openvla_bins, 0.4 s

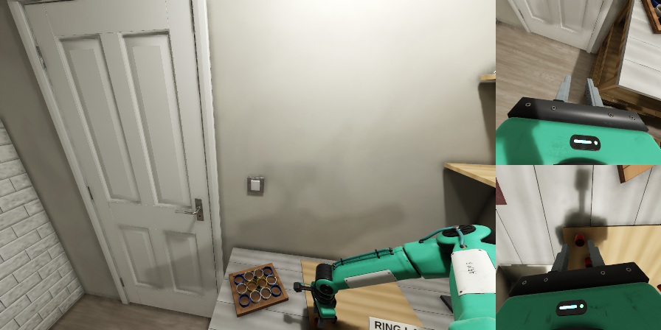R 270 582 672, 1 94 35, 1 -35 94, 37. L -329 631 426, -1 44 90, 100 1 1, 30. Base. Camera 1605, 0 -94 -35

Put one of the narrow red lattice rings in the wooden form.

127 131 130 128 128 128 85 128 128 128 128 128 128 69 128 128 128
